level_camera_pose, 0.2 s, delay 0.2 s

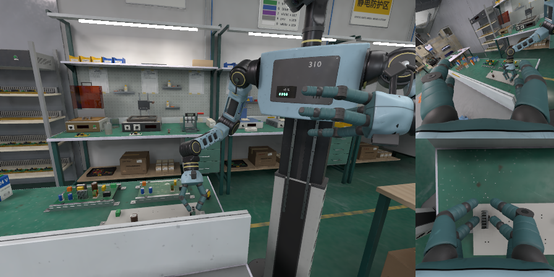R -46 432 636, 9 87 -48, -98 0 -19, 19, tips 19 -18 131, 19 17 130, -19 17 131, -19 -18 130. L 205 47 377, -82 7 57, 54 43 72, 112, tips 19 66 131, 19 -66 131, -19 -66 131, -19 66 131. Base. Camera 500, 0 25 97, 100 -2 0
R489608409509587452402500481019t500500500i500500500m500500500r500500500 L551512344418507557554543572112t500500500i500500500m500500500r500500500 B500500500

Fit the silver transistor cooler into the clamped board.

R488611409509587452402500481010t500506500i500495501m500495501r500503500
